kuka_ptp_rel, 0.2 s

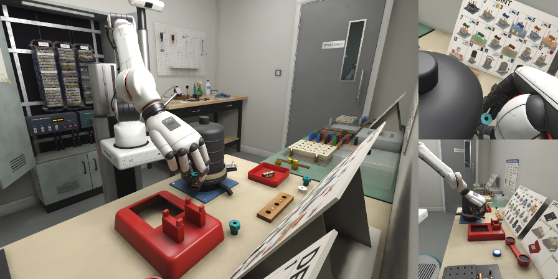R joints 16 15 110 38 38 -59, 658 -33 90, -3 27 -96, 100 6 -1, 17, tips 20 47 176, 34 85 178, 9 87 178, -14 58 84, -30 58 76. Torso joints 465. Base. Camera 1122 -361 361, -74 61 -29, 63 77 1

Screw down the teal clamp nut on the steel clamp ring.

PTP_REL {A1 -0.67, A2 -0.95, A3 1.32, A4 -0.28, A5 -3.07, A6 4.67}
GRIP(4.1)
SET_thumb({thumb_x -2.3, thumb_y -12.2, thumb_z 3.7})
SET_index({index_x 1.3, index_y 8.1, index_z 2.8})
SET_middle({middle_x 0.3, middle_y 7.2, middle_z 2.6})
SET_ring({ring_x 0.1, ring_y -1.5, ring_z 2.6})
SET_little({little_x 0.4, little_y -1.1, little_z 1.6})
